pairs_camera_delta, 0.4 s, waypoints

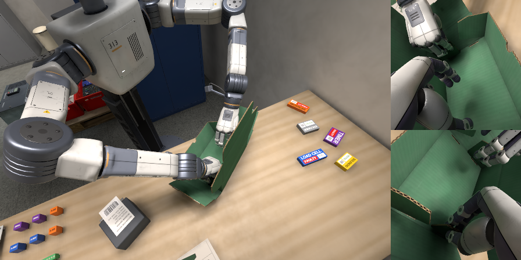R 56 186 700, 18 76 63, 60 -59 54, 0, tips 15 37 124, 24 49 125, 5 49 123, -10 43 56, -22 42 51. L 117 28 763, 11 62 78, 37 -75 55, 62, tips 15 -8 124, 23 -85 126, 6 -85 125, -10 -40 66, -21 -39 60. Base. Camera 726, -11 -60 -79

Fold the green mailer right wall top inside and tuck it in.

R: position x=+0 y=+2 z=+3 rotation rx=+0.1 ry=-0.3 rz=+0.1 thumb thumb_x=+6 thumb_y=+27 thumb_z=-12 index index_x=-5 index_y=-17 index_z=-8 middle middle_x=+0 middle_y=-4 middle_z=-2 ring ring_x=+0 ring_y=+0 ring_z=+0 little little_x=+1 little_y=+0 little_z=+0 | L: position x=+1 y=-60 z=+11 rotation rx=-0.2 ry=-1.3 rz=-0.3 grip=-15 thumb thumb_x=+1 thumb_y=-8 thumb_z=+0 index index_x=+0 index_y=+3 index_z=-1 middle middle_x=+0 middle_y=+4 middle_z=-1 ring ring_x=+0 ring_y=+0 ring_z=-1 little little_x=+0 little_y=+0 little_z=-1
